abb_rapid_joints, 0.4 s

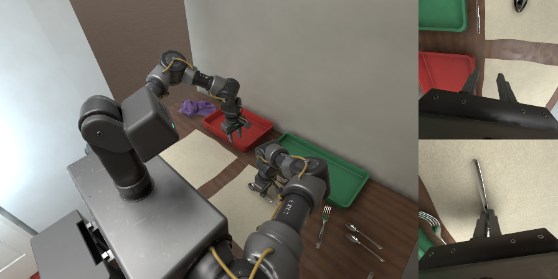R joints 79 -6 -115 65 -64 0 72, 524 -1 839, 0 0 -100, -100 -2 0, 6. L joints 106 24 -126 91 -58 9 -124, 593 238 1002, 10 0 -99, -98 17 -10, 40. Torso joints 823. Base. Camera 8 -310 1755, 45 58 -68, 73 -67 -9
T_ROB_R: MoveAbsJ [79.2,-6.1,-114.7,65.1,-64.3,-0.4,72.5], vmax, fine, tool0;
T_ROB_R: g_MoveTo 5.9;
T_ROB_L: MoveAbsJ [105.8,24.4,-125.9,90.9,-58.0,8.5,-123.7], vmax, fine, tool0;
T_ROB_L: g_MoveTo 40.0;
Set_torso [823.0];
Set_base [0.0,0.0,0.0];

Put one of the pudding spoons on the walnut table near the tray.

T_ROB_R: MoveAbsJ [78.9,-6.2,-114.7,64.4,-64.1,-0.1,72.0], vmax, fine, tool0;
T_ROB_R: g_MoveTo 21.1;
T_ROB_L: MoveAbsJ [105.8,24.4,-125.9,90.9,-58.0,8.5,-123.8], vmax, fine, tool0;
Set_base [0.2,0.0,0.0];
